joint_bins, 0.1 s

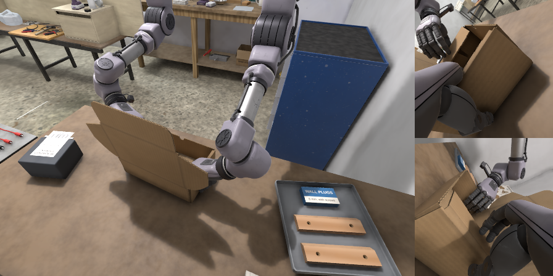R joints 6 -4 77 59 -62 -113, 483 -59 82, 48 29 -83, 3 94 35, 47, tips 15 17 124, 24 81 125, 5 76 125, -13 77 122, -34 77 109. L joints 26 4 42 53 -72 -126, 492 176 18, 26 -15 -95, 18 98 -11, 5, tips 14 -38 124, 22 -59 124, 5 -57 126, -12 -56 121, -31 -63 109. Torso joints 705. Base. Camera 802 357 561, -65 -32 -69, -45 89 1

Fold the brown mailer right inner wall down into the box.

128 125 128 117 129 129 120 128 128 128 128 130 128 128 130 128 128 126 128 128 127 128 128 128 128 128 128 128 0 128 128 128 128 128 128 128 128 128 128 128 128 128 128 128 128 128 128 128
